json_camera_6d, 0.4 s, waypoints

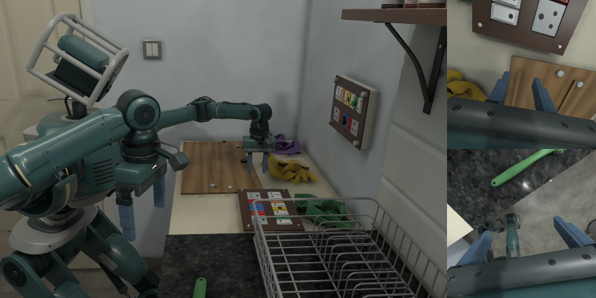R -148 128 686, -2 93 36, -28 34 -90, 110. L 120 73 1297, -3 93 36, -100 0 -6, 40. Base. Camera 617, 2 -93 -36
{"right": {"position": [-0.148, 0.128, 0.686], "rotation": [0.960, 0.117, -0.254, -0.279, 0.340, -0.898], "gripper": 0.110}, "left": {"position": [0.120, 0.073, 1.297], "rotation": [0.055, 0.361, -0.931, -0.998, -0.004, -0.060], "gripper": 0.040}, "base": [0.000, 0.000, 0.000]}

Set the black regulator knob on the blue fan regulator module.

{"right": {"position": [-0.148, 0.128, 0.686], "rotation": [0.960, 0.117, -0.254, -0.279, 0.340, -0.898], "gripper": 0.110}, "left": {"position": [0.102, 0.020, 1.434], "rotation": [0.073, 0.364, -0.929, -0.997, 0.001, -0.078], "gripper": 0.040}, "base": [0.000, 0.000, 0.000]}
